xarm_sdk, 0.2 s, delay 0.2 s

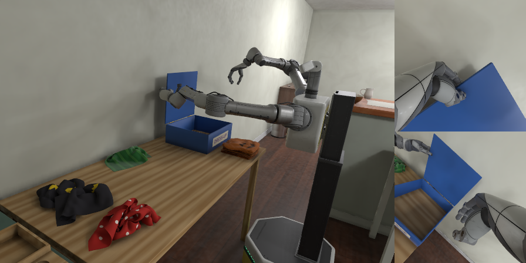R 599 -221 1201, 1 0 -100, 98 18 1, 27, tips 15 29 134, 25 72 136, 6 73 135, -11 74 131. L 894 173 1142, 35 -94 1, -94 -35 -4, 4, tips 18 -46 133, 24 -67 135, 6 -67 135, -11 -68 130. Base. Camera -115 1577 1426, 46 -83 -31, -86 -50 7
right.set_servo_cartesian([598.8, -220.7, 1201.0, 179.6, 0.1, 100.4])
right.set_gripper_position(223)
right.move_thumb(15.1, 29.1, 133.8)
right.move_index(24.7, 72.3, 135.6)
right.move_middle(6.2, 72.7, 135.3)
right.move_ring(-11.4, 73.5, 130.8)
left.set_servo_cartesian([894.2, 172.7, 1141.6, -70.6, -87.8, -179.1])
left.set_gripper_position(34)
left.move_thumb(18.0, -46.3, 132.9)
left.move_index(24.4, -66.6, 135.3)
left.move_middle(6.2, -66.7, 135.1)
left.move_ring(-10.8, -67.9, 130.3)
base.move(0.0, 0.0, 0.0)

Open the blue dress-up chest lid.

right.set_servo_cartesian([598.3, -220.7, 1201.2, 179.6, 0.1, 100.4])
right.set_gripper_position(226)
right.move_thumb(15.0, 29.1, 133.8)
right.move_index(25.4, 72.8, 135.7)
right.move_middle(6.0, 72.8, 135.1)
right.move_ring(-11.4, 73.5, 130.9)
left.set_servo_cartesian([900.2, 173.2, 1142.0, -97.7, -89.2, -151.7])
left.set_gripper_position(0)
left.move_thumb(12.0, -58.7, 127.6)
left.move_index(24.2, -61.2, 133.8)
left.move_middle(6.0, -63.7, 133.9)
left.move_ring(-11.0, -65.3, 129.8)
base.move(0.2, 0.0, 0.0)
